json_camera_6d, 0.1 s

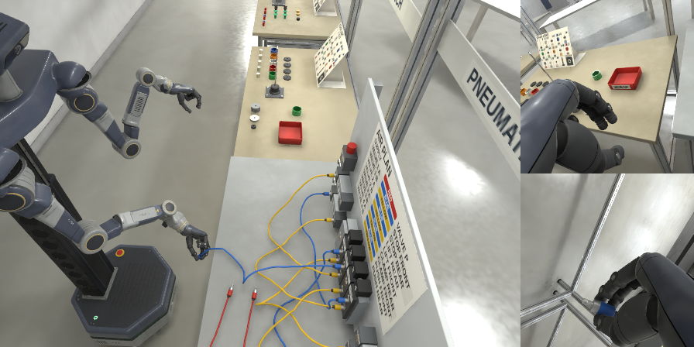R -248 342 1350, 23 95 -22, 80 -6 60, 6, tips 14 34 124, 24 54 126, 5 54 124, -10 40 59, -21 41 54. L -295 -291 1456, 29 72 63, -81 54 -24, 27, tips 15 -26 124, 23 -68 125, 6 -68 126, -10 -41 66, -22 -39 60. Base. Camera 1981, 2 -68 -74
{"right": {"position": [-0.248, 0.342, 1.350], "rotation": [-0.554, 0.309, 0.773, 0.801, -0.055, 0.596], "gripper": 0.006, "thumb": [0.014, 0.034, 0.124], "index": [0.024, 0.054, 0.126], "middle": [0.005, 0.054, 0.124], "ring": [-0.010, 0.040, 0.059], "little": [-0.021, 0.041, 0.054]}, "left": {"position": [-0.295, -0.291, 1.456], "rotation": [0.512, 0.440, -0.738, -0.807, 0.540, -0.238], "gripper": 0.027, "thumb": [0.015, -0.026, 0.124], "index": [0.023, -0.068, 0.125], "middle": [0.006, -0.068, 0.126], "ring": [-0.010, -0.041, 0.066], "little": [-0.022, -0.039, 0.060]}, "base": [0.000, 0.000, 0.000]}

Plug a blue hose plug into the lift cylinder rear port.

{"right": {"position": [-0.250, 0.324, 1.329], "rotation": [-0.559, 0.189, 0.807, 0.818, -0.035, 0.575], "gripper": 0.000, "thumb": [0.018, 0.057, 0.115], "index": [0.021, 0.041, 0.120], "middle": [0.005, 0.044, 0.119], "ring": [-0.010, 0.041, 0.058], "little": [-0.021, 0.041, 0.052]}, "left": {"position": [-0.295, -0.291, 1.456], "rotation": [0.511, 0.440, -0.738, -0.807, 0.541, -0.237], "gripper": 0.027, "thumb": [0.015, -0.026, 0.124], "index": [0.023, -0.068, 0.125], "middle": [0.006, -0.068, 0.126], "ring": [-0.010, -0.041, 0.066], "little": [-0.022, -0.039, 0.060]}, "base": [0.000, 0.000, 0.000]}
